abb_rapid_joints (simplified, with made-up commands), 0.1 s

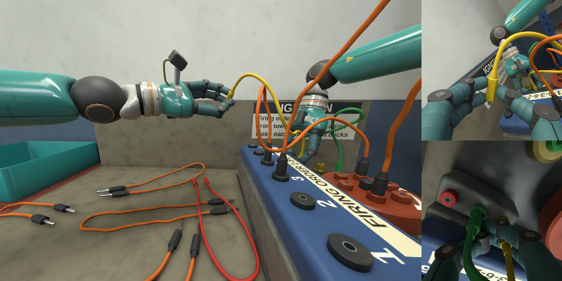R joints 90 63 -81 73 -68 78 -1, 550 -265 925, -7 25 -97, -90 -44 -4, 0, tips 0 2 141, 12 -7 141, -12 5 144. L joints 71 50 -62 104 39 2 90, 535 -67 1090, 38 -92 3, -74 -33 -58, 8, tips 0 13 145, 12 -11 147, -12 -13 146. Torso joints 470. Base. Head -4 13. Camera 200 -6 1072, 97 -7 -23, -7 -100 0
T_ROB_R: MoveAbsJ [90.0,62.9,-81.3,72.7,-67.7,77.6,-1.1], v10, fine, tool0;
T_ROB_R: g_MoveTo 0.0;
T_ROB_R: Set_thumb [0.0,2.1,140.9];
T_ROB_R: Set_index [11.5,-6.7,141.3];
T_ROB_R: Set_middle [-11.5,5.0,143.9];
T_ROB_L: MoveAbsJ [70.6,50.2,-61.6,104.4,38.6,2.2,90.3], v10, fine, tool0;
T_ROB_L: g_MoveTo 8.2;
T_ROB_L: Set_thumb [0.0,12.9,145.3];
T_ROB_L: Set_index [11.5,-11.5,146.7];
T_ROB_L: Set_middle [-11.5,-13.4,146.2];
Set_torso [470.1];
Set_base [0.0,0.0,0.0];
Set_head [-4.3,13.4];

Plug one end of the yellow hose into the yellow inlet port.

T_ROB_R: MoveAbsJ [89.9,62.8,-81.3,72.4,-67.8,77.7,-1.4], v30, fine, tool0;
T_ROB_R: Set_thumb [0.0,21.6,127.1];
T_ROB_R: Set_index [11.5,-18.6,133.3];
T_ROB_R: Set_middle [-11.5,-12.8,134.5];
T_ROB_L: MoveAbsJ [70.8,50.0,-61.8,104.1,38.6,2.3,90.3], v20, fine, tool0;
T_ROB_L: g_MoveTo 0.0;
T_ROB_L: Set_thumb [0.0,2.7,141.2];
T_ROB_L: Set_index [11.5,-2.2,142.7];
T_ROB_L: Set_middle [-11.5,-4.9,142.9];
Set_base [0.0,-0.1,0.0];
